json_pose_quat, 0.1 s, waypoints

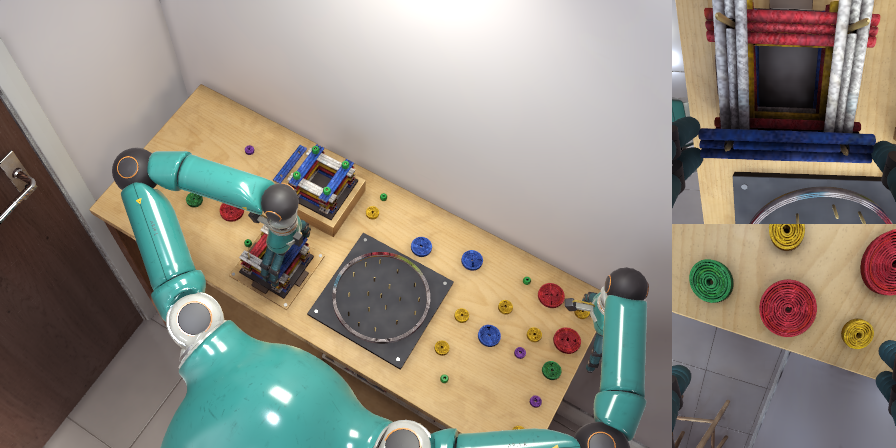R 550 -421 85, 1 0 -100, 92 40 1, 126, tips 0 -74 145, 12 72 146, -12 73 146. L 353 209 97, -1 1 -100, 100 -1 -1, 118, tips 0 70 145, 12 -65 147, -12 -65 147. Base. Camera -199 -310 1612, 39 27 -88, 54 -84 -2
{"right": {"position": [0.550, -0.421, 0.085], "rotation": [0.003, 0.549, 0.835, 0.002], "gripper": 0.126, "thumb": [0.000, -0.074, 0.145], "index": [0.012, 0.072, 0.146], "middle": [-0.012, 0.073, 0.146]}, "left": {"position": [0.353, 0.209, 0.097], "rotation": [0.005, -0.710, -0.705, 0.001], "gripper": 0.118, "thumb": [0.000, 0.070, 0.145], "index": [0.012, -0.065, 0.147], "middle": [-0.012, -0.065, 0.147]}, "base": [0.000, 0.000, 0.000]}

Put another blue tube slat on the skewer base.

{"right": {"position": [0.549, -0.420, 0.085], "thumb": [0.000, -0.075, 0.144]}, "left": {"position": [0.369, 0.219, 0.141], "rotation": [0.005, -0.710, -0.704, 0.000], "gripper": 0.126, "thumb": [0.000, 0.074, 0.145], "index": [0.012, -0.071, 0.147], "middle": [-0.012, -0.071, 0.147]}, "base": [0.000, -0.001, 0.000]}
